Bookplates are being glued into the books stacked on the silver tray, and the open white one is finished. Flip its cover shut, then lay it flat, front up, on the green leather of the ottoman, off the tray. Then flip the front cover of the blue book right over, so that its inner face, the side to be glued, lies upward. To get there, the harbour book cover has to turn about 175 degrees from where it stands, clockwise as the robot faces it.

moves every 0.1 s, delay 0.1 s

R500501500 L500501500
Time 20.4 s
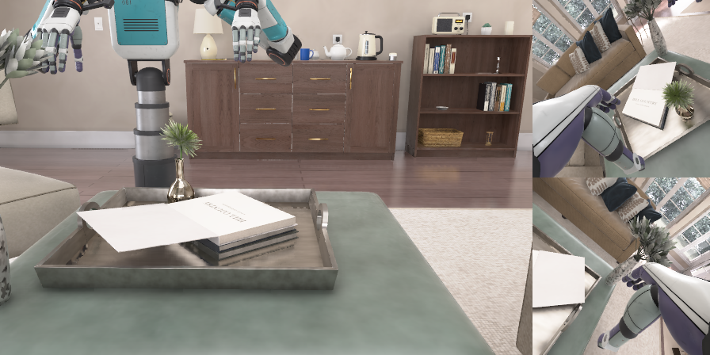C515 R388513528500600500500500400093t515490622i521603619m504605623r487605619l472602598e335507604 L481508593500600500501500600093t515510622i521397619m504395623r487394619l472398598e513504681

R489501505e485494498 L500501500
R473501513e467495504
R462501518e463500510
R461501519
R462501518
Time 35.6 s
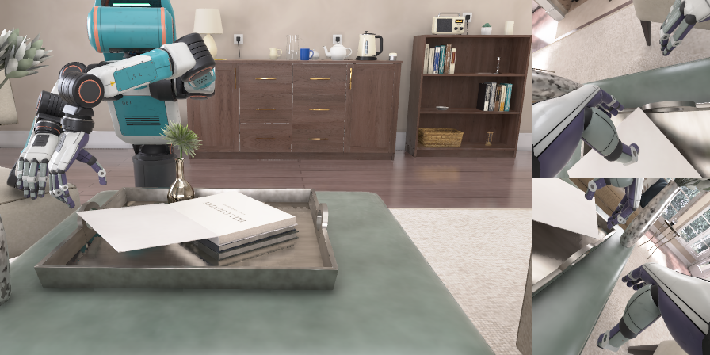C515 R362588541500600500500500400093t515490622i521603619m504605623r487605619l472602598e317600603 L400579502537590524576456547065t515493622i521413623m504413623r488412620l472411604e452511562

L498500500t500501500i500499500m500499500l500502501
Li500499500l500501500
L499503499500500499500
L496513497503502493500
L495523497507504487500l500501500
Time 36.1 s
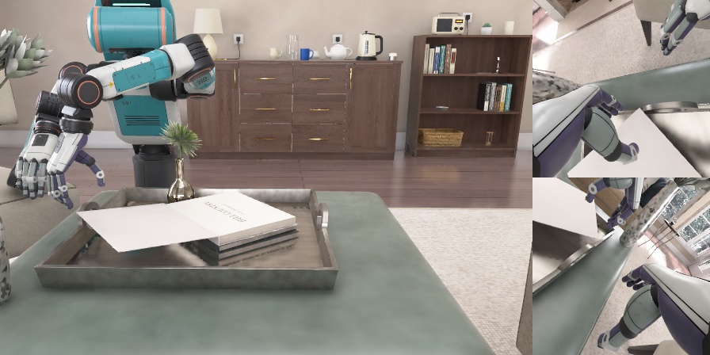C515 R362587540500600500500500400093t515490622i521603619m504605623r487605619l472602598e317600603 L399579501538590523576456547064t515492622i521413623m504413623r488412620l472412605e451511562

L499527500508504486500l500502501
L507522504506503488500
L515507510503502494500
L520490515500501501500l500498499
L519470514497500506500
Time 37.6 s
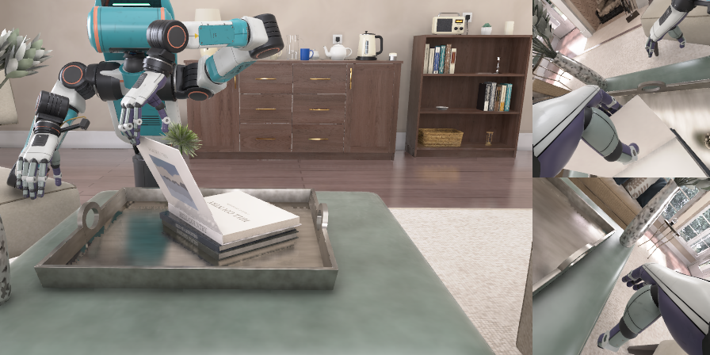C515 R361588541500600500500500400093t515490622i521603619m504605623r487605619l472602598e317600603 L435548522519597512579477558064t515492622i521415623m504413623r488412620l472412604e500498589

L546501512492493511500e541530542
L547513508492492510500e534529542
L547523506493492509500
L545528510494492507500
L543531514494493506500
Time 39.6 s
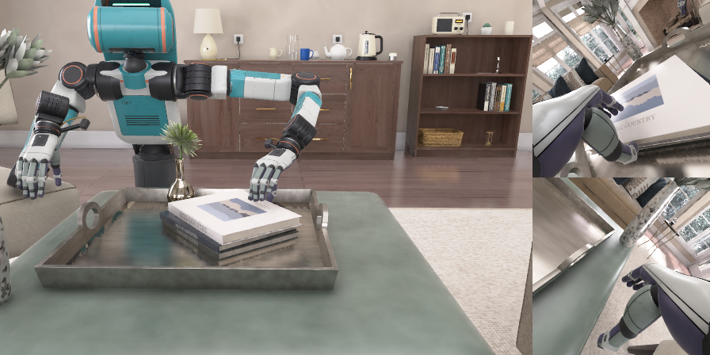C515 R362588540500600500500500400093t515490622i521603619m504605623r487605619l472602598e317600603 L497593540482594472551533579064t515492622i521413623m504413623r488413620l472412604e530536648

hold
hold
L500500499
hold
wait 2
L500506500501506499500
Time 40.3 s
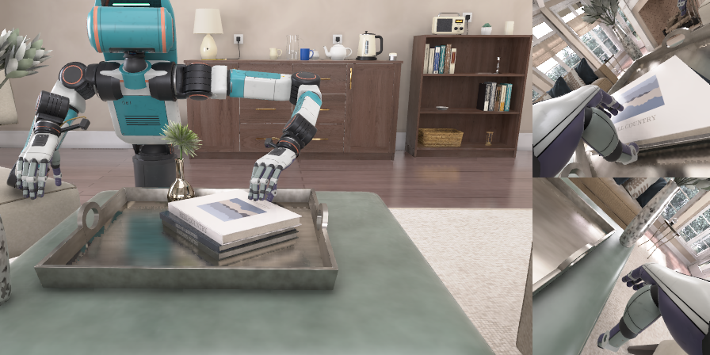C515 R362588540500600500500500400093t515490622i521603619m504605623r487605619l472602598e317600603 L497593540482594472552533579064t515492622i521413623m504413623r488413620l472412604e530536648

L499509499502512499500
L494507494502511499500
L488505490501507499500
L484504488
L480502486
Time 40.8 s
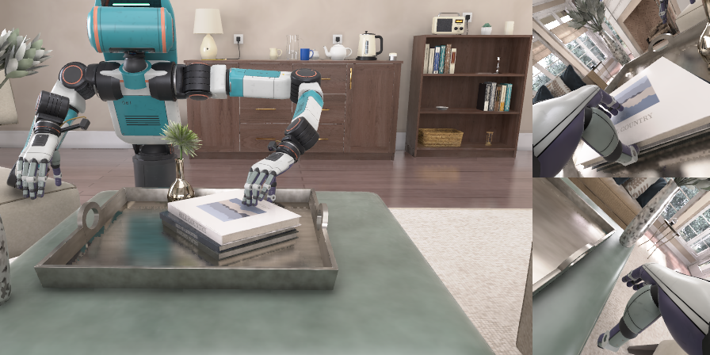C515 R362588540500600500500500400093t515490622i521603619m504605623r487605619l472602598e317600603 L493595537480596478564530571066t515494622i521413623m504413623r488413620l472412604e530534640

L478502485
L478501484e497497483
L479501484t501497500e496499482
L480502485500500500500
L487501491t501496499
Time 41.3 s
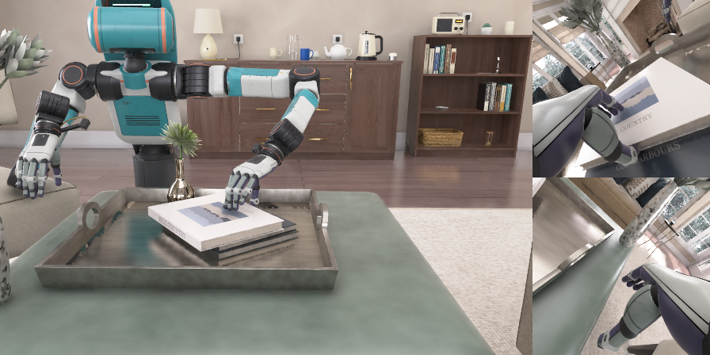C515 R361588541500600500500500400093t515490622i521603619m504605623r487605619l472602598e317600603 L483595530480596478564529571066t515494622i521413623m504413623r488413620l472412604e528531629

L497501497
L507501504
L512498508500500500500t501496500
L507487506505501495500t500499500
L499476500510502490500t500501500
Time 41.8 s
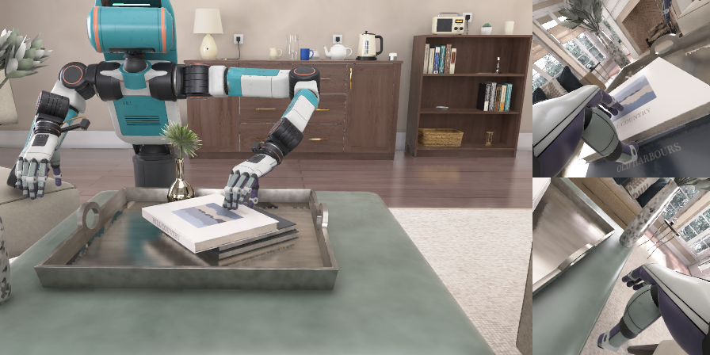C515 R362588541500600500500500400093t515490622i521603619m504605623r487605619l472602598e317600603 L483595530481596478564529571062t515490621i521413623m504413623r488413620l472412604e528531629

L490477494511502487500t500502500
L482484490512502487500
L473490486512502487500
L467495483511502486500
L465497482511502487500e473473448
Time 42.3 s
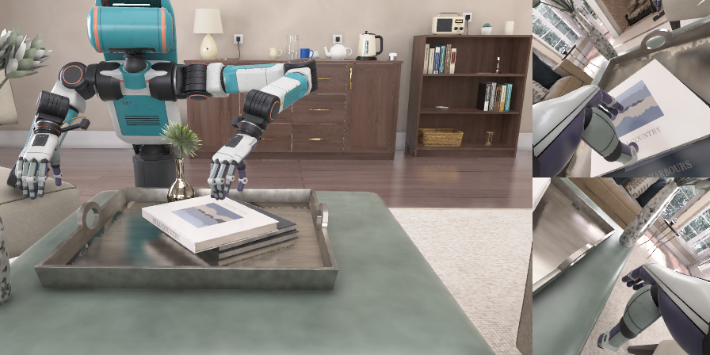C515 R362588541500600500500500400093t515490622i521603619m504605623r487605619l472602598e317600603 L475585526505600502570495571064t515491622i521413623m504413623r488413620l472412604e525524617

L464498482511502487500e467470449
L464497482511503487500
L465498482511503487500
L464499482511502487500
L464499482511502487500
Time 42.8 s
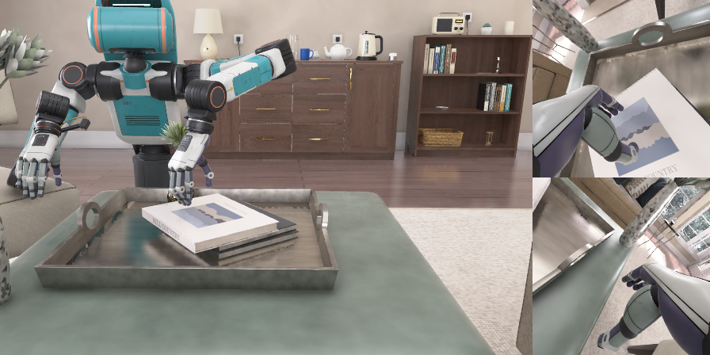C515 R362588541500600500500500400093t515490622i521603619m504605623r487605619l472602598e317600603 L456582517530593522568463563064t515491622i521413623m504413623r488413620l472412604e506512588

L465500482512503488500e444489463
L466501483511503488500e441494466
L469505485511502487500
L475512488511502487500
L484522492510503487500
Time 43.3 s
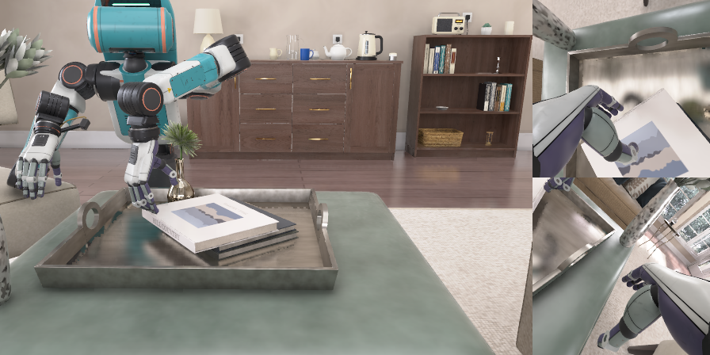C515 R362588540500600500500500400093t515490622i521603619m504605623r487605619l472602598e317600603 L439583509552575540558434548064t515491622i521413623m504413623r488413620l472412604e474511567

L492531495510503487500
L498536498510502488500e463537490
L500535500509502490500e469539494
L501523500505502494500e481522498
Le495503499
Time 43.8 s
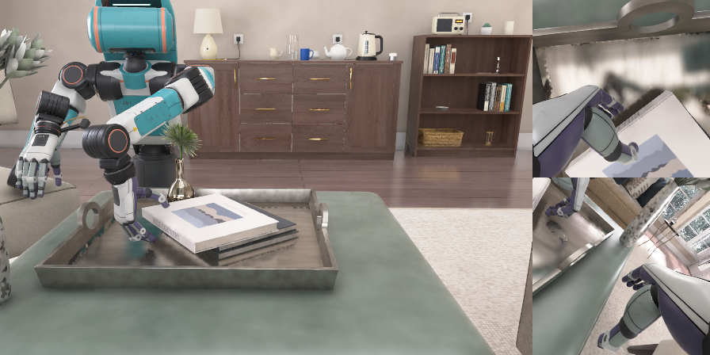C515 R362588541500600500500500400093t515490622i521603619m504605623r487605619l472602598e317600603 L437598508568554550544416532064t515491622i521413623m504413623r488413620l472412604e450530559

hold
L500501500500500500500
hold
Le499491500
Le496487499
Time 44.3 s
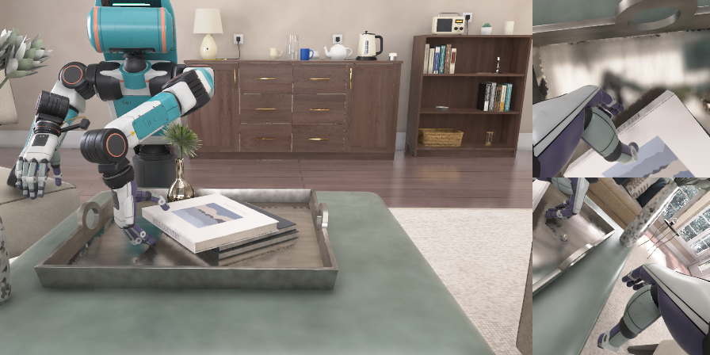C515 R362588541500600500500500400093t515490622i521603619m504605623r487605619l472602598e317600603 L437599508568553550543415531064t515491622i521413623m504413623r488413620l472412604e448533559

Le495486499
Le495487499
hold
hold
hold
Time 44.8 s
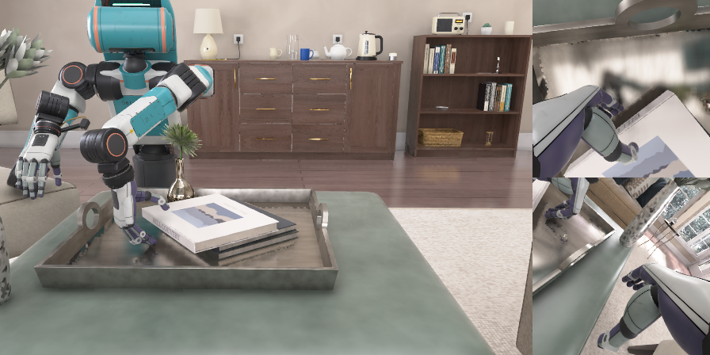C515 R362588541500600500500500400093t515490622i521603619m504605623r487605619l472602598e317600603 L437598508568553550543415531064t515491622i521413623m504413623r488413620l472412604e445529559

L507502503502499496500t500499500m500502500r500502500l500502501
L515503507505498492500t500497500i500503500m500505500r500504500l500504501
L517504509506499490500t500496500m500505500r500504500l500504501e501506500
L515504510506500491500m500504500r500504500l500503501e505507499
L514503510505500493500i500503500l500501500e509503500
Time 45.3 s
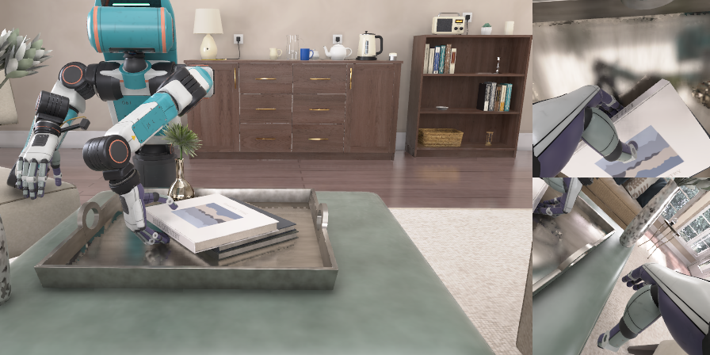C515 R362588540500600500500500400093t515490622i521603619m504605623r487605619l472602598e317599603 L443599511573541554533409525057t515488622i521416623m504417623r488416620l472415606e445532559

L512503509504500495500i501500500m499500500l500501500e511499500
L507501505t500495500i500503500m500502500l500498500
L502501502501500499500t501486498i500507500m500505499r500505500l500497499
Lt501479496i500512500m501508499
Lt501486497i500508499m500505499
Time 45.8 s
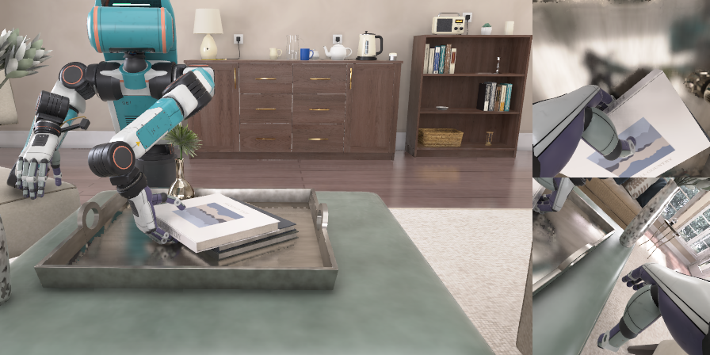C515 R362588541500600500500500400093t515490622i521603619m504605623r487605619l472602598e317600603 L447599514575534556527406521043t516479621i521421623m504421622r488420620l472412605e449534559

Lt499510502i500496500m500500501
Lt499516503m500501501r500504500
Lm500505501r500507500
Lm500509500r500510500
Li500498500m500511500r500511500
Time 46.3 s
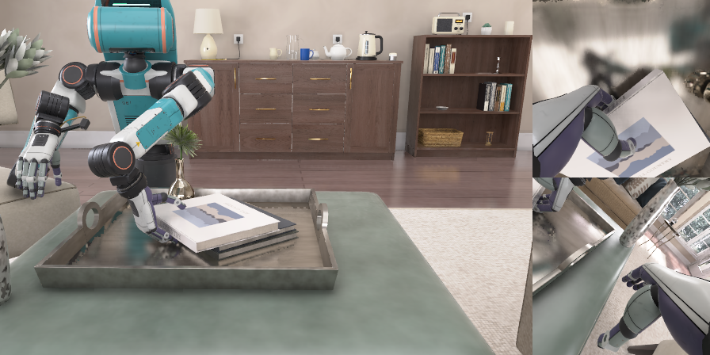C515 R362588541500600500500500400093t515490622i521603619m504605623r487605619l472602598e317600603 L447599514575534556527406521047t515484622i521418623m504426623r488426620l472411604e449534559

L500501499t500495500i500501500m500501500r500498500
Lt501482497i500508500m500501499l500501500
Lt502470492i500515499m500504497
Lt503471490i500516499m500507497
Lt502477491i499519497m500511497r500506499l500497499
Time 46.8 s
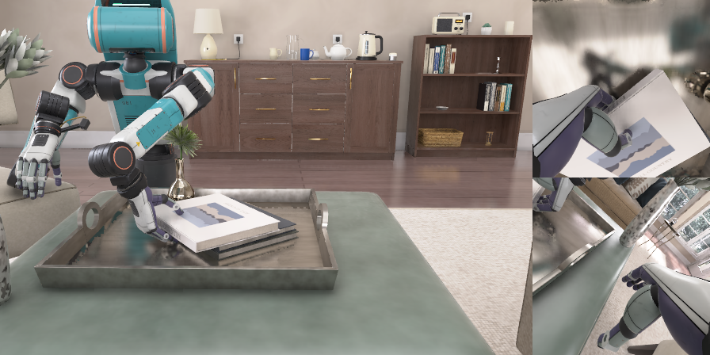C515 R362588541500600500500500400093t515490622i521603619m504605623r487605619l472602598e317600603 L448599514575534556527406521024t516468619i521425623m504432622r488427620l472412604e449534559

Lm500513497r500506499l500496499
Lt502478491
L500498499t503477490i500508498m501512496r500503499
L502486501i500507499l500501500e515485500
L505473502e523476502
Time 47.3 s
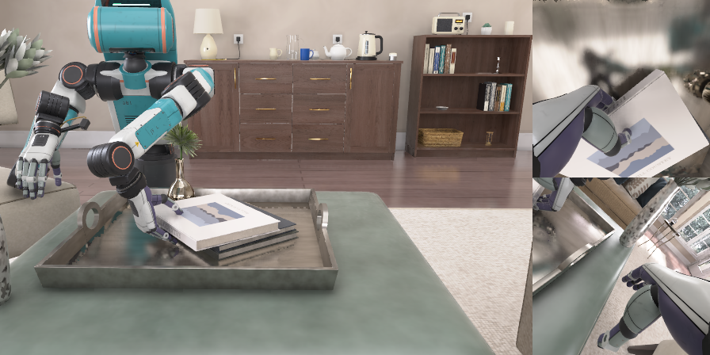C515 R362588541500600500500500400093t515490622i521603619m504605623r487605619l472602598e317600603 L447598515576533556526406520019t516467619i520432622m504434623r488432619l472408603e448534559

L508467503m501514495
L509466505499500501500t502478490i500511498m501519494r500504499l500497499
L512468506499499501500
L515469506498499502500i500512498m500521493l500497499e524468508
L518472506498500502500e524469510
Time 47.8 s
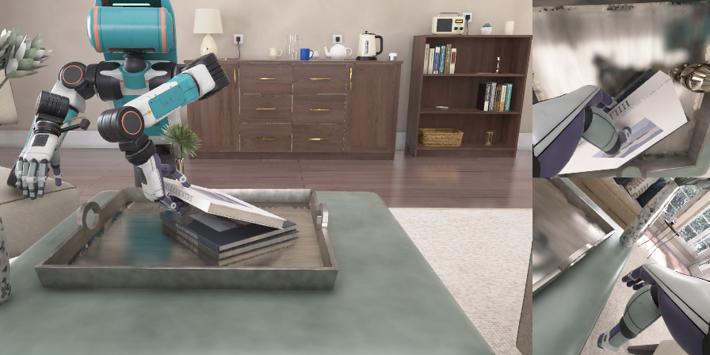C515 R362588540500600500500500400093t515490622i521603619m504605623r487605619l472602598e317600603 L452582517575536556529407521018t516465619i521432622m505433624r487431619l472407603e461522561

L520473507499500501500t502477489i500510498m500520492l500501500e524474512
L521475509499499501500e525477513
L521474510499499501500t502477489i500508498m501519493r500501500l500499500e524478514
L518470507500501500500m501518493r500500501l500496499e517480512
L515465503501502499500t502477489i500508498r500501500e508478511
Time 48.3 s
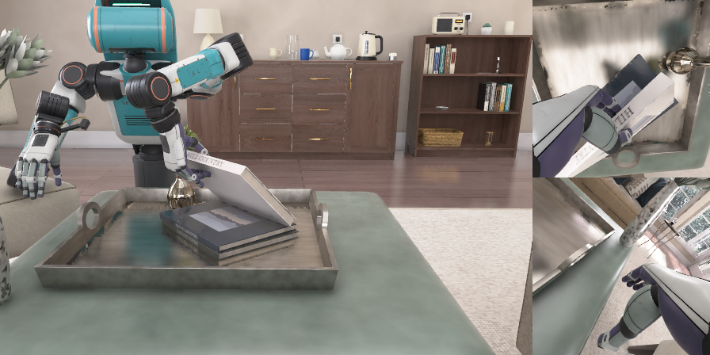C515 R362588540500600500500500400093t515490622i521603619m504605623r487605619l472602598e317600603 L464568521573542554533409525020t516468621i521432623m504433624r487434618l472407602e476510568

L514462501501503498500l500499500e503477510
L513464501501503498500m499521491r500503499e503481508
L507477501t503475488i499511498m499523491l500501501e499487505
L501492500i499513498r500501500
Lt503474487l500502501
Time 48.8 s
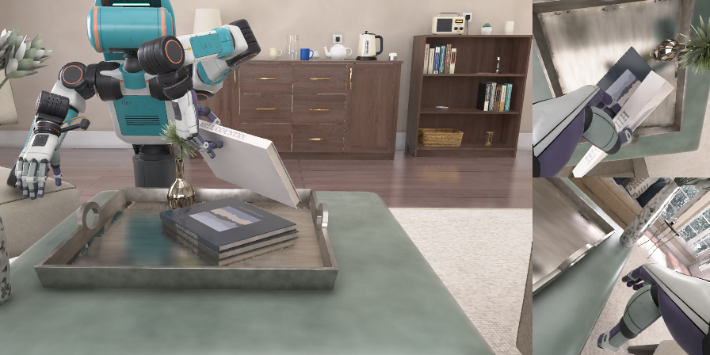C515 R362588540500600500500500400093t515490622i521603619m504605623r487605619l472602598e317599603 L471550522575542551535409523022t516467621i521429623m503431625r487435618l472405602e480501573

Lt502474487i500514497m502522491
Lt502475487r500502500
Lt501476488i500513497l500502501
L507493507500502498500
L521481519500506498500
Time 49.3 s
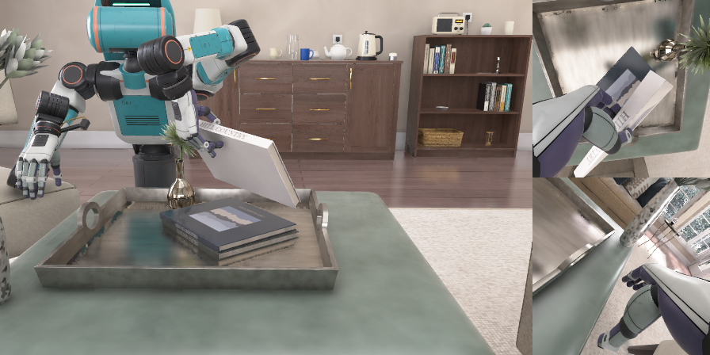C515 R362588540500600500500500400093t515490622i521603619m504605623r487605619l472602598e317599603 L471550522575542550535409523022t517467621i520429623m503431625r487436619l471407603e480501573

L533477528501508498500t501474487i500514498r500502500l501502501
L537482532501509498500e536485534
L538490533501509498500e537492536
L538497533501509498500e536499536
L538505532501509498500t501476488i500513497r500503499l500502501e535504538
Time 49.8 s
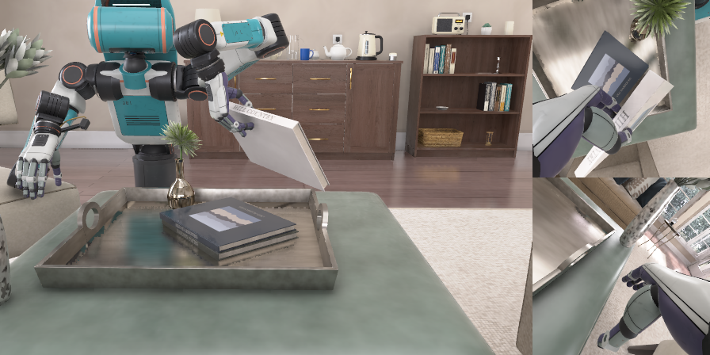C515 R362588540500600500500500400093t515490622i521603619m504605623r487605619l472602598e317600603 L491542538583542537538409518022t516467621i521429623m503431625r487436619l472410604e499496589

L537512532501509498500t500477489e535516537
L537518532501509498500t500478490i500512498e534525537
L536522531501509498500t500477489r501501500l500501500e531530538
L534522532501509498500t500476488l500502500e528535540
L534520534500509498500l500501500e525538545
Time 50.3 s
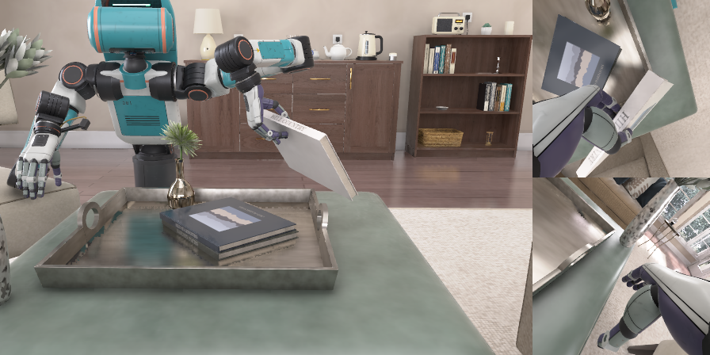C515 R362588540500600500500500400093t515490622i521603619m504605623r487605619l472602598e317600603 L513552556588542521541409510022t516467621i521429623m503432625r488436619l472412605e520509611

L533517538500510497500t500477489r500502500l500497499e521537549
L531514541500511497500i500511498l500495498
L530511542501511498500
Re502497494 L529508544501511498500t500478490r500503499l500496499e502530559
L527507546500511498500t500479490l500494498e497520562
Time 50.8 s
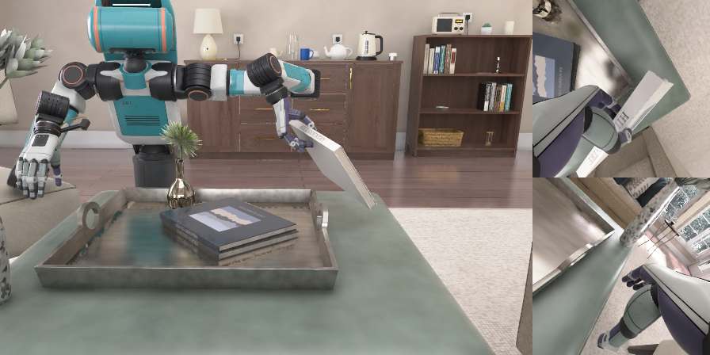C515 R362588540500600500500500400093t515490622i521603619m504605623r487605619l472602598e317600603 L532561577590543503543410502022t516467621i521429623m503432625r488436620l472408603e530532641

Re502497494 L527505547500511497500e490511567
L526508545500510497500t500478489r500502500l500499500e484502567
L524513543500510498500e479493565
L517522535500508498500
L506533522t500477489m502522490r500503499l500501501
